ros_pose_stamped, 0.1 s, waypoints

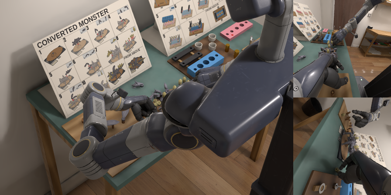R 411 -235 22, 56 -15 -82, 33 94 5, 0, tips 15 37 124, 16 57 125, 6 44 74, -10 40 66, -21 39 60. L 367 52 79, -69 -16 -70, -23 97 0, 13, tips 15 -27 125, 15 -67 126, 7 -44 74, -10 -40 66, -21 -39 60. Base. Camera -402 787 1345, 50 -46 -73, -66 -75 1
right_pose: {position: {x: 0.4106, y: -0.2349, z: 0.0221}, orientation: {x: 0.169, y: 0.938, z: -0.027, w: 0.303}}
right_gripper: {position: 0.0000}
right_thumb: {thumb_x: 0.0146, thumb_y: 0.0370, thumb_z: 0.1239}
right_index: {index_x: 0.0159, index_y: 0.0569, index_z: 0.1253}
right_middle: {middle_x: 0.0063, middle_y: 0.0436, middle_z: 0.0742}
right_ring: {ring_x: -0.0100, ring_y: 0.0398, ring_z: 0.0661}
right_little: {little_x: -0.0213, little_y: 0.0389, little_z: 0.0597}
left_pose: {position: {x: 0.3672, y: 0.0523, z: 0.0790}, orientation: {x: 0.106, y: -0.916, z: 0.045, w: 0.383}}
left_gripper: {position: 0.0135}
left_thumb: {thumb_x: 0.0151, thumb_y: -0.0267, thumb_z: 0.1247}
left_index: {index_x: 0.0150, index_y: -0.0667, index_z: 0.1256}
left_middle: {middle_x: 0.0066, middle_y: -0.0436, middle_z: 0.0738}
left_ring: {ring_x: -0.0098, ring_y: -0.0401, ring_z: 0.0661}
left_little: {little_x: -0.0210, little_y: -0.0391, little_z: 0.0597}
base: {forward: 0.0000, left: 0.0000, turn_left: 0.000}

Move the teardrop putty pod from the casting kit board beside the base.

right_pose: {position: {x: 0.4115, y: -0.2310, z: 0.0220}, orientation: {x: 0.169, y: 0.938, z: -0.024, w: 0.302}}
right_gripper: {position: 0.0010}
right_thumb: {thumb_x: 0.0148, thumb_y: 0.0364, thumb_z: 0.1240}
right_index: {index_x: 0.0165, index_y: 0.0569, index_z: 0.1251}
right_middle: {middle_x: 0.0063, middle_y: 0.0438, middle_z: 0.0732}
right_ring: {ring_x: -0.0103, ring_y: 0.0408, ring_z: 0.0661}
right_little: {little_x: -0.0209, little_y: 0.0388, little_z: 0.0598}
left_pose: {position: {x: 0.3669, y: 0.0521, z: 0.0786}, orientation: {x: 0.108, y: -0.915, z: 0.043, w: 0.385}}
left_gripper: {position: 0.0127}
left_thumb: {thumb_x: 0.0152, thumb_y: -0.0275, thumb_z: 0.1247}
left_index: {index_x: 0.0158, index_y: -0.0662, index_z: 0.1256}
left_middle: {middle_x: 0.0066, middle_y: -0.0436, middle_z: 0.0739}
left_little: {little_x: -0.0216, little_y: -0.0391, little_z: 0.0590}
base: {forward: 0.0000, left: 0.0002, turn_left: 0.001}
